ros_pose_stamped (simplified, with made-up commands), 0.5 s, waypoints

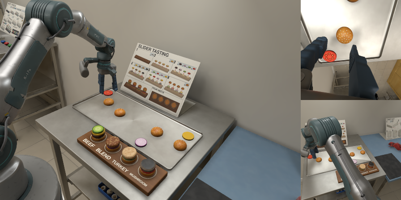R 654 -133 75, -8 8 -99, -60 79 11, 61. Base. Camera -321 -434 648, 85 4 -52, 8 -99 6
pose: {position: {x: 0.6543, y: -0.1330, z: 0.0752}, orientation: {x: 0.320, y: -0.946, z: -0.051, w: 0.027}}
gripper: {position: 0.0607}
base: {forward: 0.0000, left: 0.0000, turn_left: 0.000}

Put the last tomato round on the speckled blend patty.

pose: {position: {x: 0.7199, y: -0.1200, z: 0.0542}, orientation: {x: 0.233, y: -0.971, z: -0.053, w: 0.017}}
base: {forward: 0.0002, left: 0.0002, turn_left: 0.000}
